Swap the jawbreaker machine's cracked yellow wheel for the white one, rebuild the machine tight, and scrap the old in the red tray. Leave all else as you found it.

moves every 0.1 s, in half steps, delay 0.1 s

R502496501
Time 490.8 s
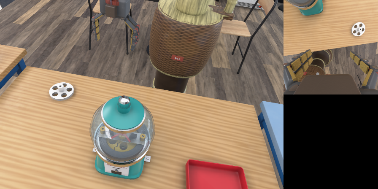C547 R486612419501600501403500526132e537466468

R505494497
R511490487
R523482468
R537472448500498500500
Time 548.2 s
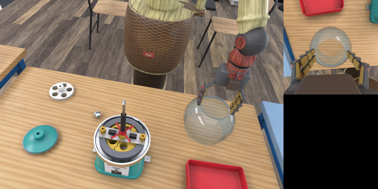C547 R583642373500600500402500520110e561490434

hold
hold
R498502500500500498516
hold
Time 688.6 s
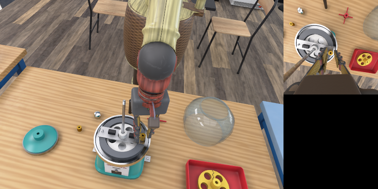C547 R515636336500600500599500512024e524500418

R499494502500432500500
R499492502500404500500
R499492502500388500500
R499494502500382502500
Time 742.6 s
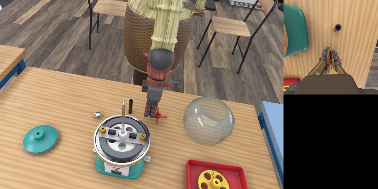C547 R525660380500600499509501600005e529495429

R489368488502474500500
R483366479502474500500
R476368467502472500500
R467370458502472500500
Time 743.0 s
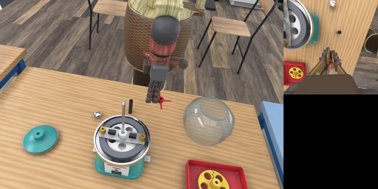C547 R522634377500600499491501600005e528479441

R461374450502472500500
R458378446502474501500
R458382444500474502500
R458388446500474500500
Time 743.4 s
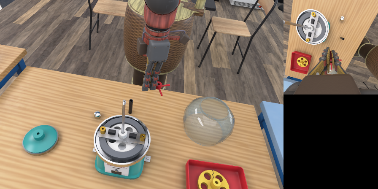C547 R516611368500600500473500596005e526473446

R459404450500476500500
R459426450500480500500
R452456437500480500500
R443478425500480500500
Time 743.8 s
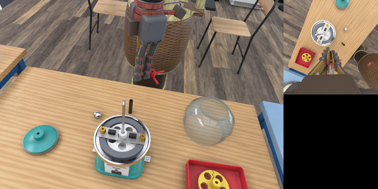C547 R507591355500600500456500590005e523472444

R438494420500480500500
R440498422498480500500
R453504439499484502500
R468512460499488502500
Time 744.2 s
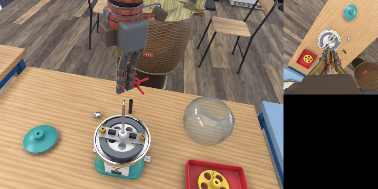C547 R494590337501600501443500582005e516482431

R483520481
R493520496
R496512501
hold
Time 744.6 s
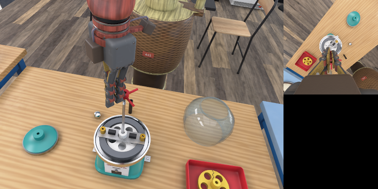C547 R491594333500600501440499580005e515485428

hold
hold
R499500502
R499502502
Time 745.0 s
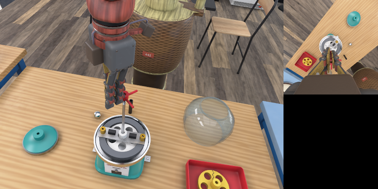C547 R491595333500600501440499580005e515485428

R499506502498500499500
R499508502
R499508504
R499508504
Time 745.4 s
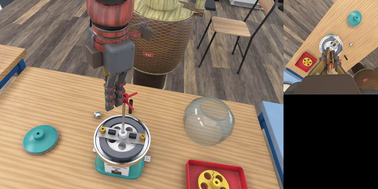C547 R491597333500600500440500580005e515486428

R499508502
R499508502
R499506502
hold
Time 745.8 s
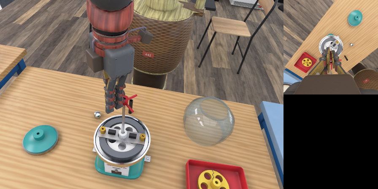C547 R491599333500600500440500580005e515487427

hold
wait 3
R497494505
hold
hold
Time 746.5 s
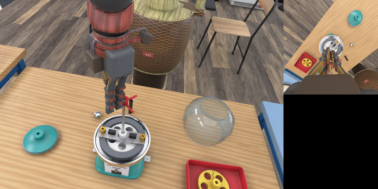C547 R491599333500600499440501580005e515486427

hold
R497510503
R497526503
R497556503
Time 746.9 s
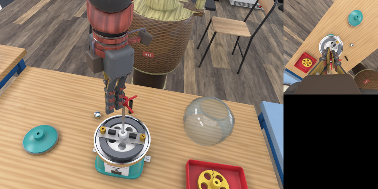C547 R491602333501600500441501580005e514488426

R497580503
R497602503
R497606503
R497592505
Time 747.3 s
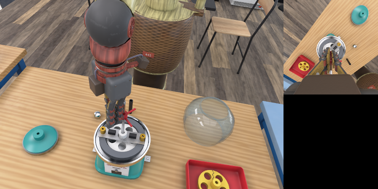C547 R491621333501600500441500580005e513497421

R497574505
R497554505500498502500
R497564505
R497570505
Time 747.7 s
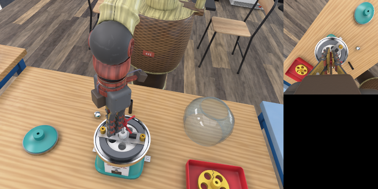C547 R491628333500600498440501580005e512502417

R499560506
R500538508
hold
hold
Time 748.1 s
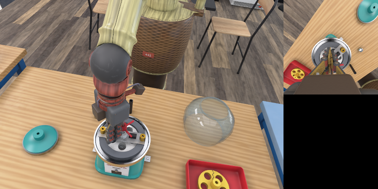C547 R491638332500600501440500580000e512505416

hold
R500494508500500500512
hold
hold
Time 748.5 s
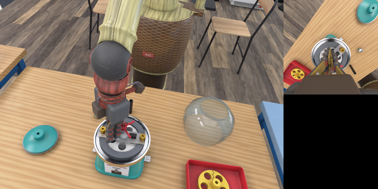C547 R491636333499600499440500580000e512504416

hold
hold
hold
hold
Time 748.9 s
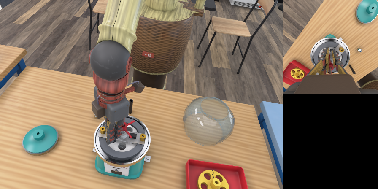C547 R490636334500600500440500580018e512504416

hold
R502498501
R500488502
R501476504
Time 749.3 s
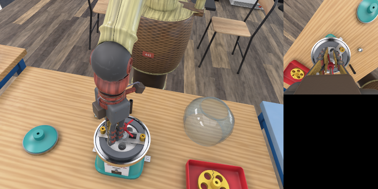C547 R491636333500600500440500580018e512504416

R499470504
R501472506
R501470504
hold
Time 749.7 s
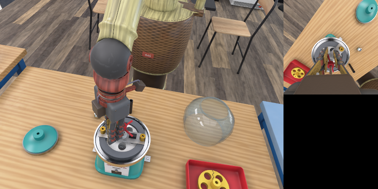C547 R491634333500600501440499580019e512503417

hold
R500478502
R500484502
R500492502
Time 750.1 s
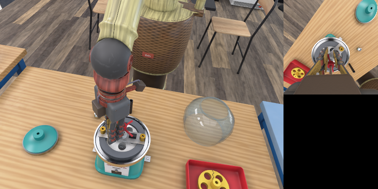C547 R491634333499600501441499580019e512502417

R500500502
R500506502
R498514500
hold
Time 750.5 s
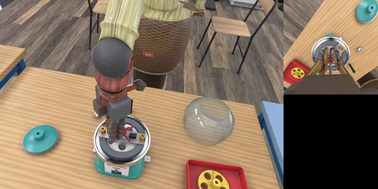C547 R491635334499600500440500580018e512503417

hold
hold
hold
hold
R499484502
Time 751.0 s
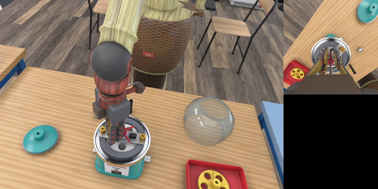C547 R491636333500600500440500580018e512505416

R499468502
R499442502
R499418504
R499392502
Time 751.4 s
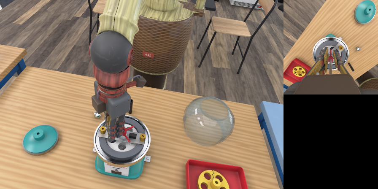C547 R491626333500600500440500580018e513499419

R499376504
R499370502
R499376504
R500396510
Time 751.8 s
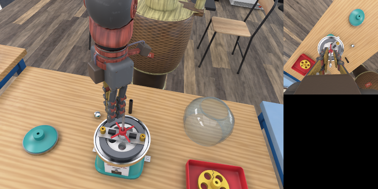C547 R491601334499600499440500580018e515487427

R503420522502498500518
R509452545502496500500
R516476566500496500500
R520508584500494498500
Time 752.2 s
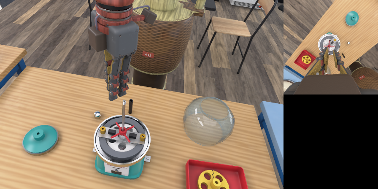C547 R493590342499600500439500579019e517478436

R520532590500492498500
R516566585502492500500
R516588574502492500500
R517604572502492500500
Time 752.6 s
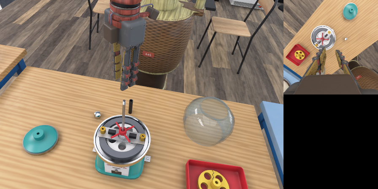C547 R497602359500600500434500575036e519474444

R516604574500490500500
R516600576500490500500
R516598576500492500500
R516600574500492500500
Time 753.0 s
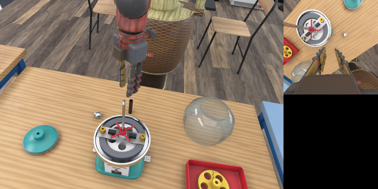C547 R500622372500600500430500571036e519477444

R515600570500490500500
R515588560500492500500
R512574549500494500500
R505552530
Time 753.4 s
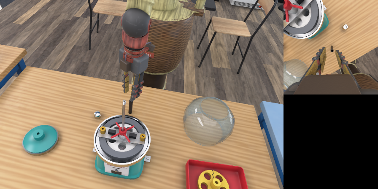C547 R504644387500600500425500566036e517485439

R501532514
R499512502
hold
hold
